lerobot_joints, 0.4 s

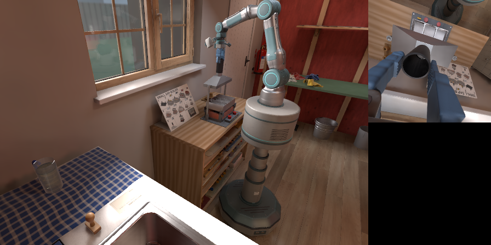R joints -34 15 99 0 66 -15, 448 286 489, 0 1 -100, -76 65 0, 56. Torso joints 342. Base. Camera -1179 694 822, 87 -7 -48, -8 -100 1
{"j1.pos": -34.3, "j2.pos": 14.6, "j3.pos": 98.7, "j4.pos": 0.2, "j5.pos": 66.2, "j6.pos": -15.0, "grip.pos": 62, "t1.pos": 342.2, "forward.pos": 0.0, "left.pos": 0.0, "turn_left.pos": 0.0}

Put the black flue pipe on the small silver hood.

{"j1.pos": -34.2, "j2.pos": 14.9, "j3.pos": 99.4, "j4.pos": 0.4, "j5.pos": 65.1, "j6.pos": -15.1, "grip.pos": 51, "t1.pos": 342.2, "forward.pos": -0.1, "left.pos": 0.1, "turn_left.pos": 0.0}
